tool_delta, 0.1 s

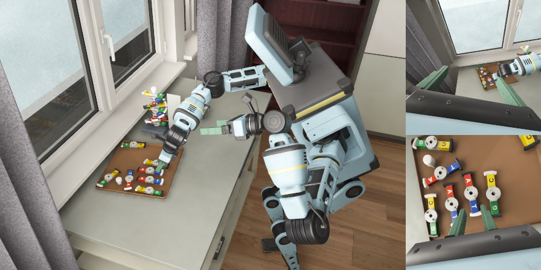R -190 1087 1187, -41 91 8, 20 0 98, 33. L 34 666 910, -88 33 34, 45 34 83, 110. Base. Camera 1140, 0 61 79, 100 0 0

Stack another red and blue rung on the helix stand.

R509502508500492500500 B500500500
